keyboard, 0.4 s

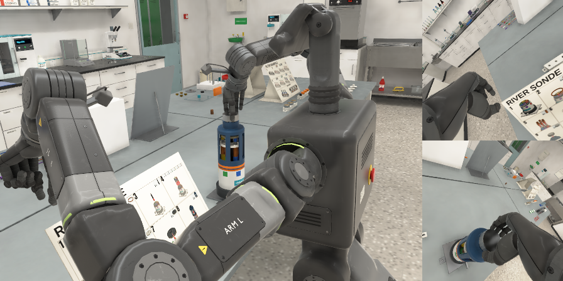R 54 323 1133, 0 100 0, -13 0 99, 54, tips 15 12 125, 21 81 126, 4 81 126, -12 76 122, -28 77 109. L -304 294 545, 0 100 0, 85 0 -52, 9, tips 15 -30 124, 15 -65 125, 6 -43 74, -10 -40 66, -22 -39 60. Base. Camera 626, -1 34 94, 100 3 0

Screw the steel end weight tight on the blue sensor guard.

R> d2 s1 q45 z10 thumb 0 -4 0 index 0 2 0 middle 0 4 0 ring 0 8 0 little 0 8 0
